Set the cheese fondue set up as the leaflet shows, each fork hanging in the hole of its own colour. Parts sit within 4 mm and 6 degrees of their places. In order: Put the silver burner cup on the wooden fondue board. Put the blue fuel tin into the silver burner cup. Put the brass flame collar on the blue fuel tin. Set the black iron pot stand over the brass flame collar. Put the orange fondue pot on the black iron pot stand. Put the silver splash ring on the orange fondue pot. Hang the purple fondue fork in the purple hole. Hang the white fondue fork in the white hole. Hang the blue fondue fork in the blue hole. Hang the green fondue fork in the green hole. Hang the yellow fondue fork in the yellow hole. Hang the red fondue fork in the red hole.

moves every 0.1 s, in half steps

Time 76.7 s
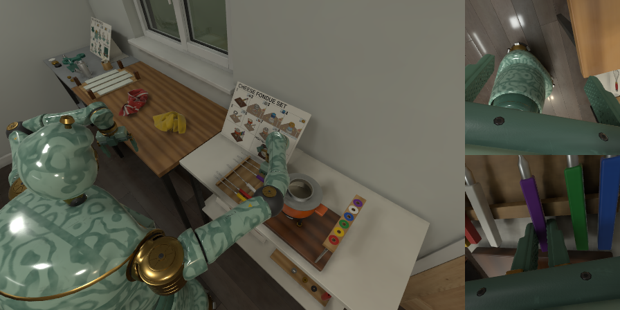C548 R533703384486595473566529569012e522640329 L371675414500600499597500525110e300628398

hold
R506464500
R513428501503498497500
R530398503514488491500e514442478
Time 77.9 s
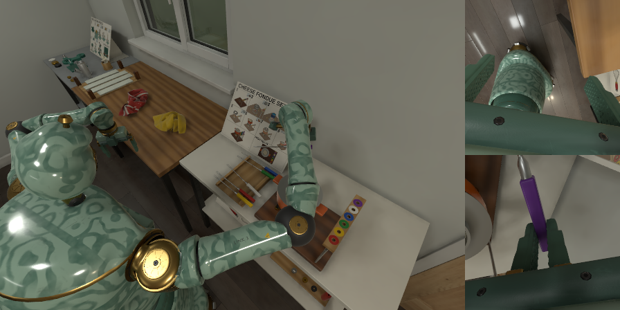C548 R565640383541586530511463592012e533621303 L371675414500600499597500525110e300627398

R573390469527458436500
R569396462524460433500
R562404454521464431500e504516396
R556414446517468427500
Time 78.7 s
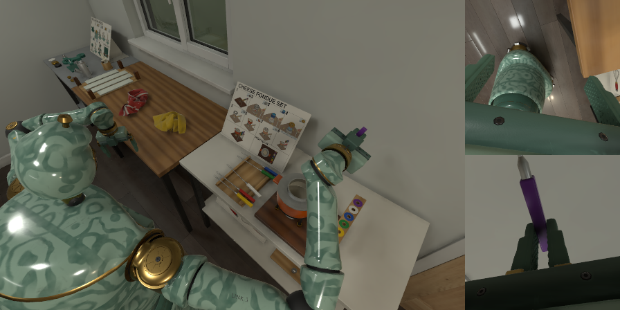C548 R589605359571508570433480571012e532629260 L371675414500600499597500525110e300627398

R535478397496492429500
R536494409496496456500e459508420
R536506430e473508455
R533506451500500497500e484504475
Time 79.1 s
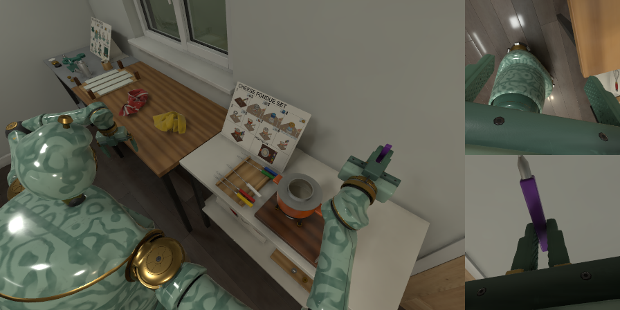C548 R597603342569491572428500570012e524630243 L371675414500600499597500525110e300627398

R525504469e491496486
R515502484
hold
hold
hold
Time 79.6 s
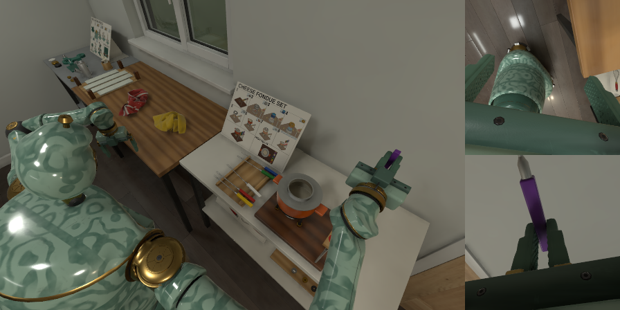C548 R600604339569491571428500570012e523629241 L371675414500600499597500525110e300627398

R499498499
hold
R500502500
R501504499
R504506498
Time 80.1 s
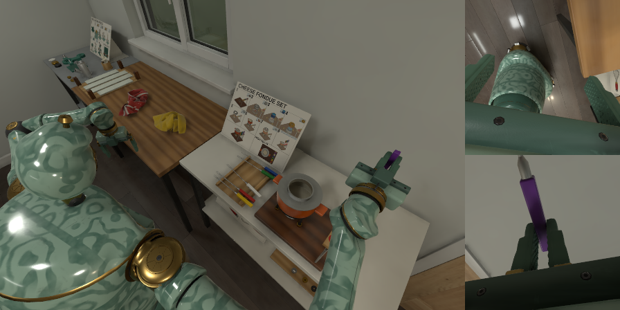C548 R600604339569491571428500570012e523629241 L371675414500600499597500525110e300627398

R504508498
R503510500499498499500
R500510500
R500510500
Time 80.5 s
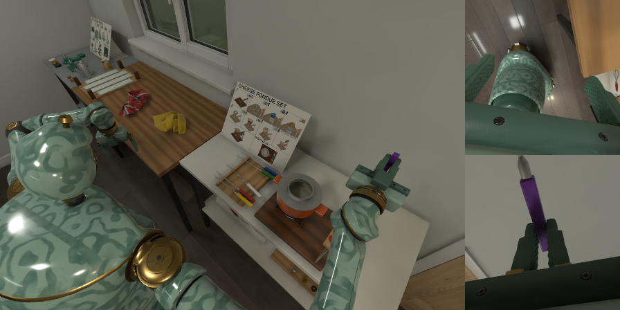C548 R601607339569491572428501569012e523630241 L371675414500600499597500525110e300627398

R500508500
R500510500
R499508499
R499506499
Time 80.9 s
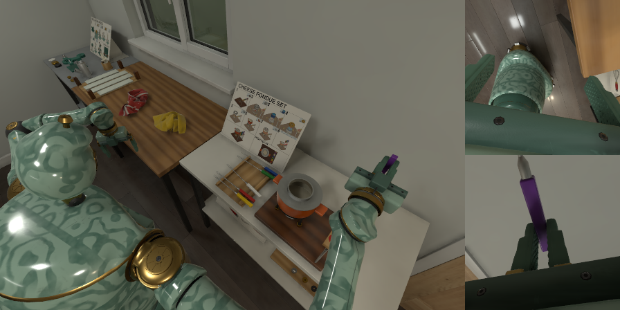C548 R601609339569491572428501569012e523630240 L371675414500600499597500525110e300627398

hold
hold
hold
R501526501
R503554503497500503500
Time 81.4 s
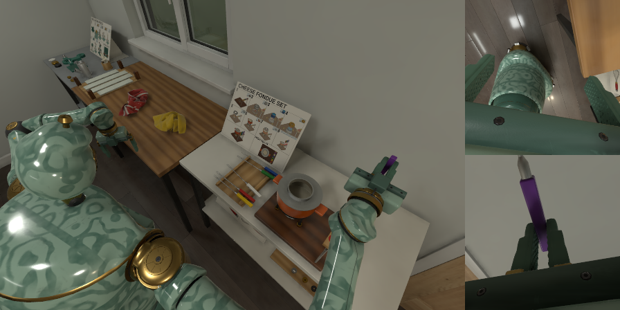C548 R601611339569491572428501569012e523631240 L371675414500600499597500525110e300627398

R507578507495500506500
R508594509492500509500
R506602508492500509500
R503602503492500509500
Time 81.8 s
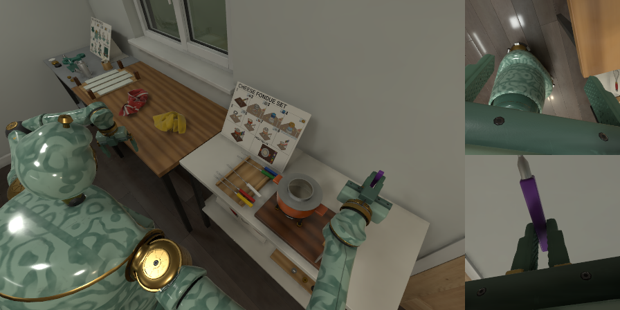C548 R602630340569498572428501569012e523635241 L371675414500600499597500525110e300627398

R499584499
R497560497
R496536499499500501500
R497520497
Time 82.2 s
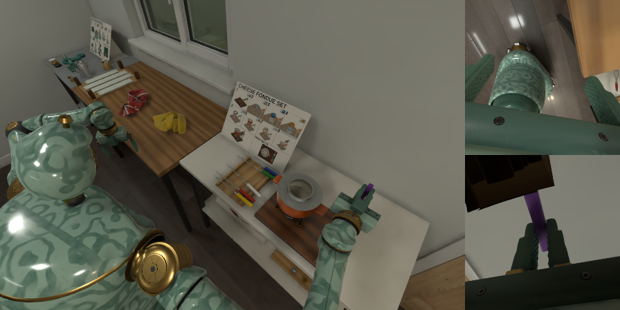C548 R602644340569501572428501569012e522640241 L371675414500600499597500525110e300627398

R497510500
hold
hold
hold
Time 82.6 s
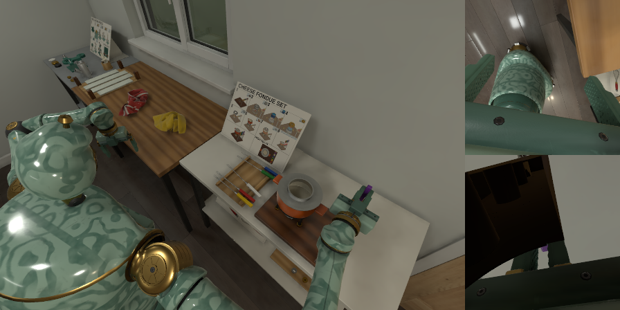C548 R602645340570501572428501569012e522641241 L371675414500600499597500525110e300627398

R497498500501500501510
hold
R499498499500500500500
R501498499
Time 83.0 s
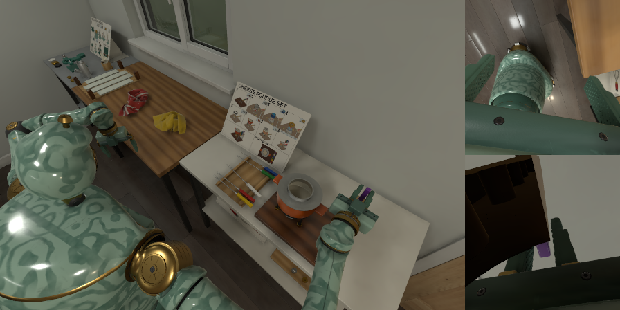C548 R602645340569501572428501569022e522641241 L371675414500600499597500525110e300627398

hold
R500496500
R499490499
R499478499e500498500
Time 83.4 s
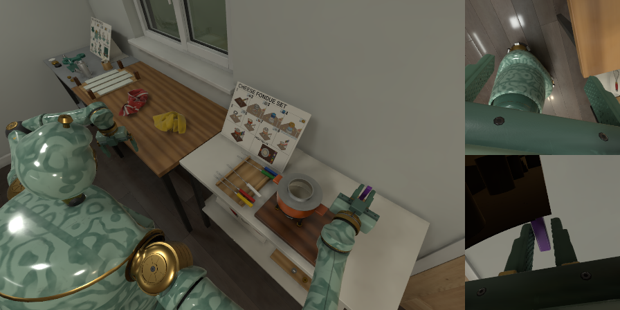C548 R602644340569501572428501569022e522640241 L371675414500600499597500525110e300627398

R500456497
R500430497
R485430511
R462450533
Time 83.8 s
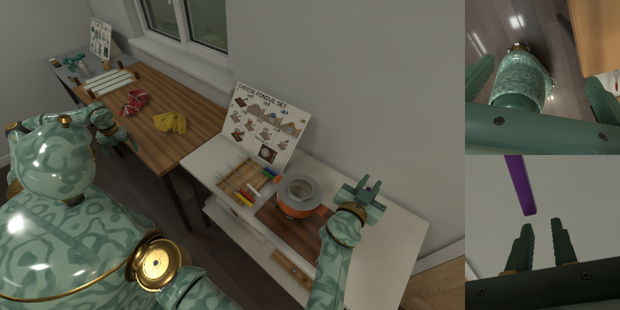C548 R600631342569502572428501569022e523635240 L371675414500600499597500525110e300627398

R443468551501502511500
R427476561502504534500
R416488562502508555500
R412506553503512569500
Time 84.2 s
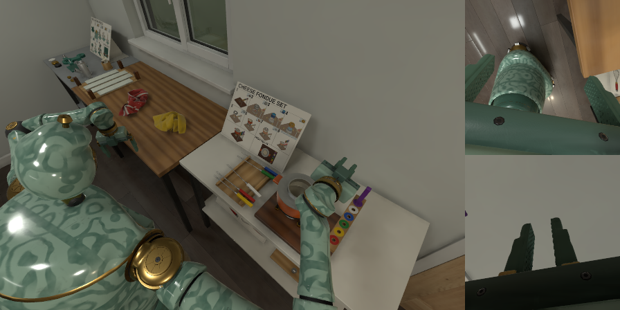C548 R584628354569521569434479572022e526631246 L371675414500600499597500525110e300627398

R413520546501518574500
R412530542500524575500
R407540538499528574500
R404548535497534572500e529482588
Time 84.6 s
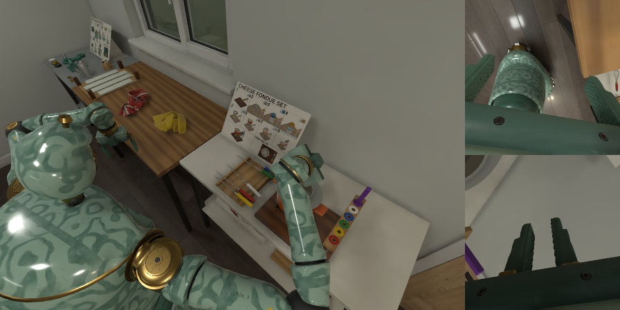C548 R564635363559556557468451581022e532629260 L371675414500600499597500525110e300627398

R403556534494540570500e524474591
R401562533491546567500e517474593
R400572531488550564500
R401580530487552560500
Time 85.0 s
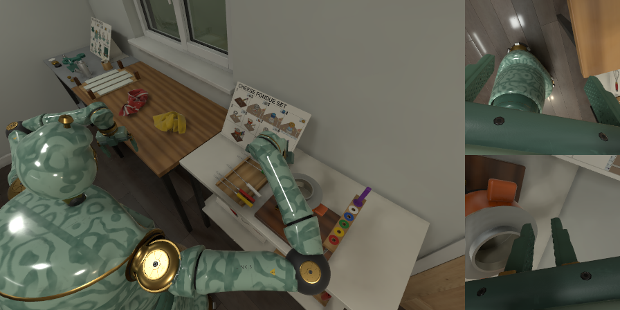C548 R542649370541584535520454586022e536624280 L371675414500600499597500525110e300627398

R404590524485556556500
R409598518480558552500
R420608512477556547500
R435618504477554541500
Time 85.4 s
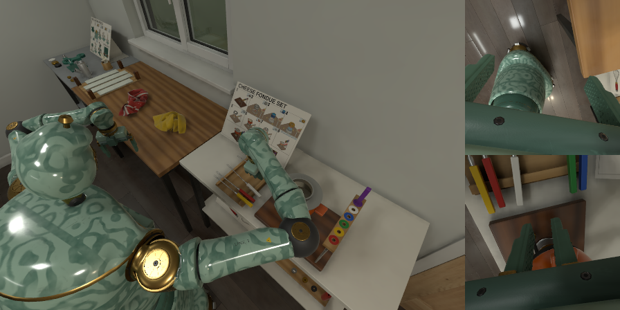C548 R523672373518598509567482572022e535623297 L371675414500600499597500525110e300627398

R459612495481542531500
R482592490488522516500
R499566489498508506500
R505544491
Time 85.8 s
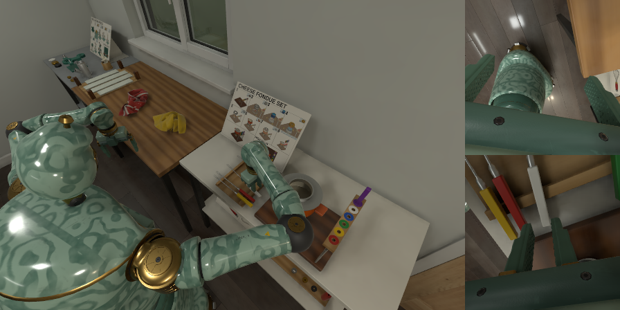C548 R520690372508600499578495562022e534630302 L371675414500600499597500525110e300627398

R504524493
R501510496500500500500
hold
hold
R500498500
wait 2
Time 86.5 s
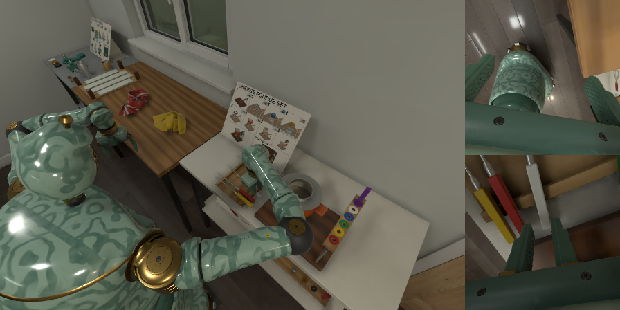C548 R520692371508600499578495562022e535632301 L371675414500600499597500525110e300627398

R500498500
hold
R500498500
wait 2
R501510501
R503522503500498500500
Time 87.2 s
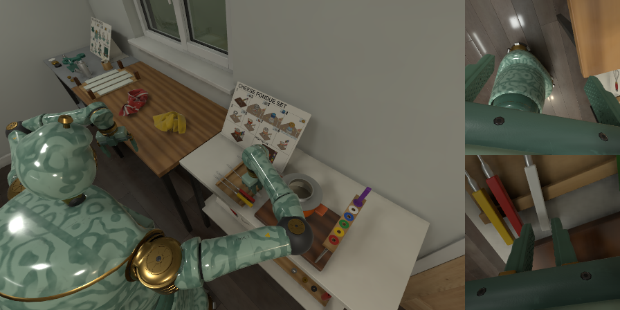C548 R521694371508600499578495562022e535632301 L371675414500600499597500525110e300627398

R503536503
R504542501
R503536500
R503522500
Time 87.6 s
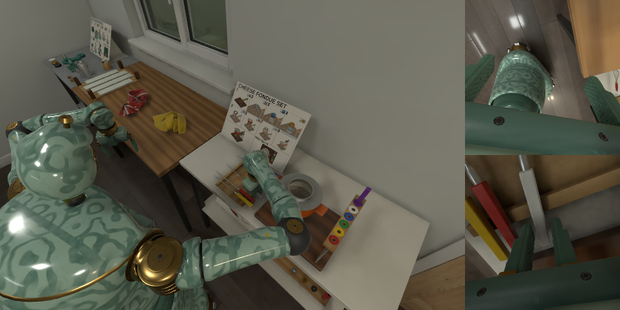C548 R521702372507600499578495562022e534636302 L371675414500600499597500525110e300627398

R501510499
R499506499
hold
R500500500
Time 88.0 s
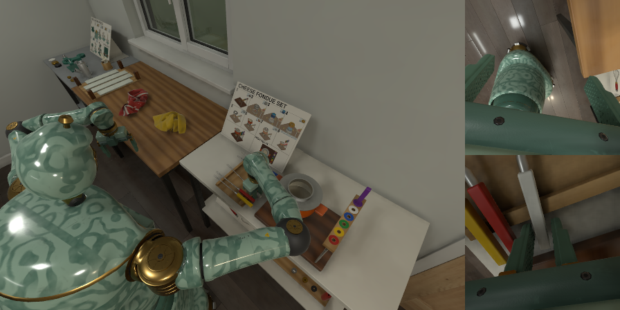C548 R521703372507600499578495562022e534637302 L371675414500600499597500525110e300627398

R500498500500500500478
hold
hold
hold
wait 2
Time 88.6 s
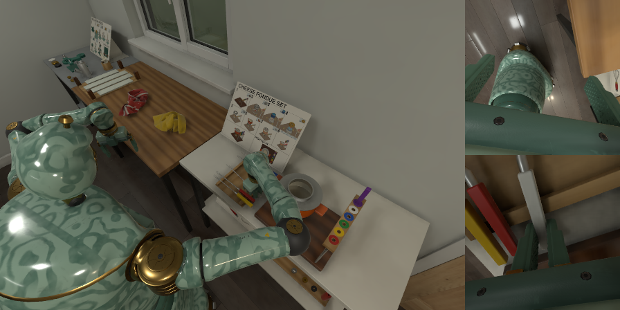C548 R522703372507600499578495562012e534637302 L371675414500600499597500525110e300627398

R496468504
R495432509501498499500
R499400507505490494500e501452496
R507382504509480487500e502446486
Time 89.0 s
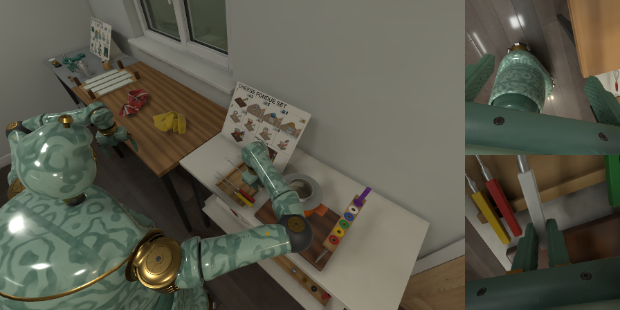C548 R521687374511599503574490566012e534631302 L371675414500600499597500525110e300627398

R520374499513472479500
R529374494516468476500
R539374489517466472500
R546378485515464468500
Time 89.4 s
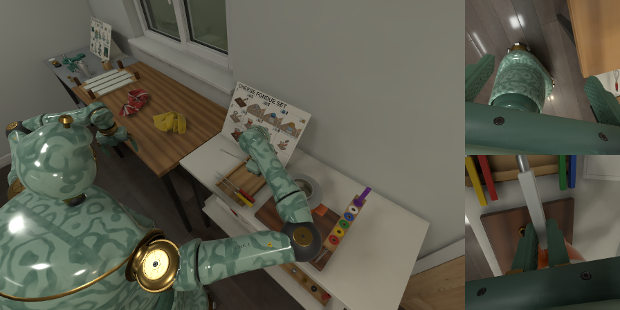C548 R528660372526595519552469579012e535622295 L371675414500600499597500525110e300627398

R551380479513462464500
R557382475512462462500
R565386472513462458500
R568388469511462454500
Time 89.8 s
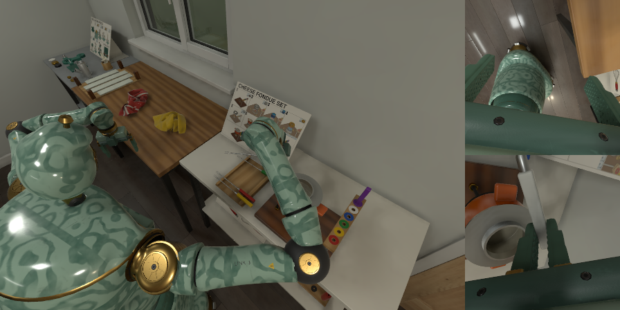C548 R541635367543582538516451586012e535620284 L371675414500600499597500525110e300627398

R574392465510462447500
R577396462509464441500
R580404459508464437500
R581412457506466433500
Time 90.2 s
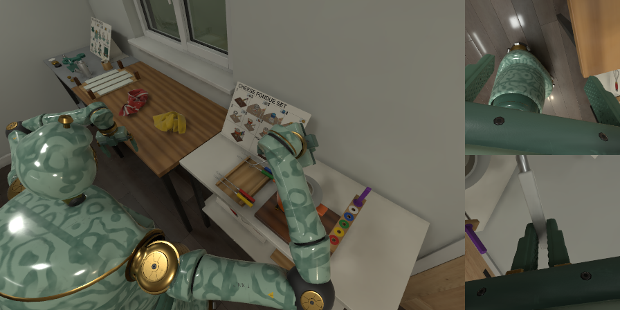C548 R558613359560557556471450581012e535623271 L371675414500600499597500525110e300627398

R581424454506470430500
R578436454503474428500
R575450452503478425500
R574464450503484425500
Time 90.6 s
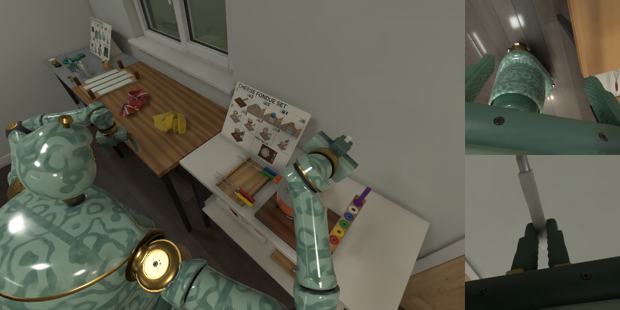C548 R575601349569521569436474572012e530628253 L371675414500600499597500525110e300627398

R573482445501490426500e460530422
R573498439500494433500e461530433
R562512443501496460500
R551520449499498486500
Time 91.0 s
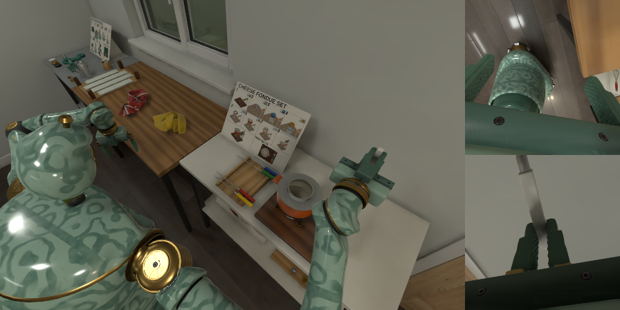C548 R590601337569494572428501569012e522634239 L371675414500600499597500525110e300627398

R538518464500500497500
R527510476
R515506486
hold
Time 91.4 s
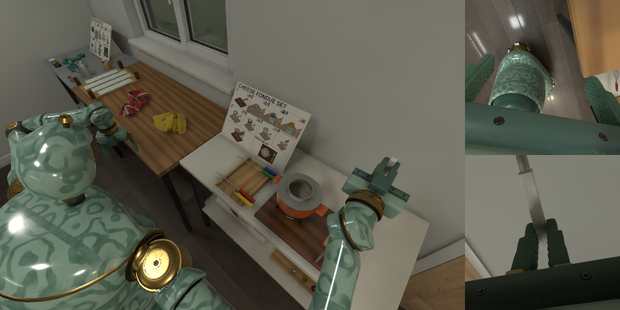C548 R595603333569494572428501569012e520633237 L371675414500600499597500525110e300627398

hold
hold
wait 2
R497500500
hold
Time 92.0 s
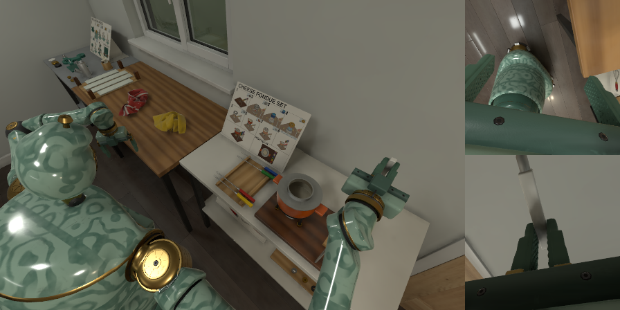C548 R595603333569494572428501569012e520633236 L371675414500600499597500525110e300627398

hold
hold
R500502497
R499506499
R500510500
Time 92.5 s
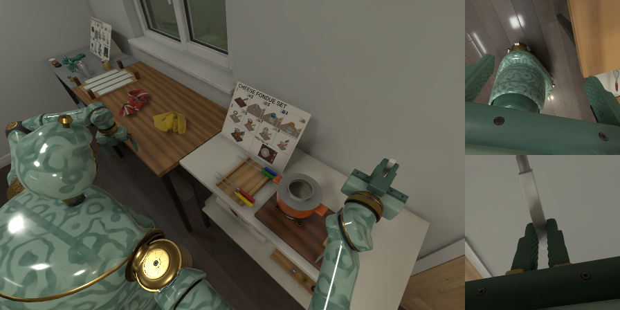C548 R595604333569494572428501569012e520634236 L371675414500600499597500525110e300627398

R500508500
R499508499
R499510499
R500510500
